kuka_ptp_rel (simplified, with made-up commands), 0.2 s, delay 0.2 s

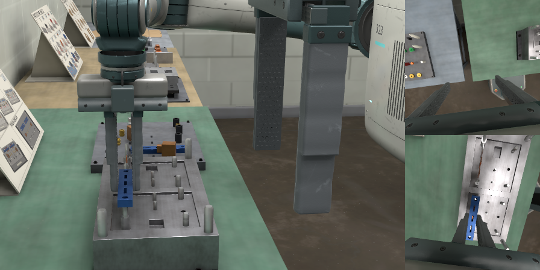R joints 95 6 -89 88 -85 91 -7, 580 82 98, 0 0 -100, -100 1 0, 21. L joints 126 76 -95 108 -72 116 -145, 446 504 278, 0 0 -100, 0 -100 0, 128. Torso joints 664. Base. Camera 570 937 435, -12 -95 -29, -99 12 1

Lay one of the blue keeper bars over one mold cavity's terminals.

R: PTP_REL {A1 -0.55, A2 0.04, A3 -0.36, A4 0.15, A5 -0.54, A6 -0.44, A7 0.09}
R: GRIP(0.0)
